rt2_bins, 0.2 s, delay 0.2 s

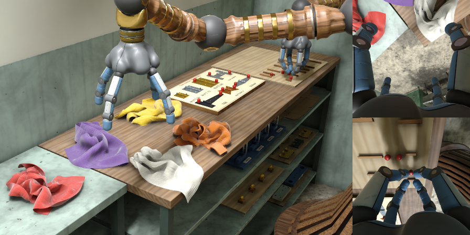R 405 -322 55, 0 0 -100, -61 79 -1, 22, tips 0 -21 179, 20 0 179, 0 20 179, -20 0 179. L 520 799 259, 0 0 -100, 0 -100 0, 195, tips 0 110 179, 110 0 179, 0 -110 179, -110 0 179. Base. Camera -95 1694 746, 43 -79 -43, -87 -49 2

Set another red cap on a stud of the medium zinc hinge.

0 127 128 123 128 128 128 241 128 128 128 127 128 128 128 128 128 128 128 128 128 128 128 128 128 128 0 128 128 128 128 128 128 128 128 128 128 128 128 128 128 128
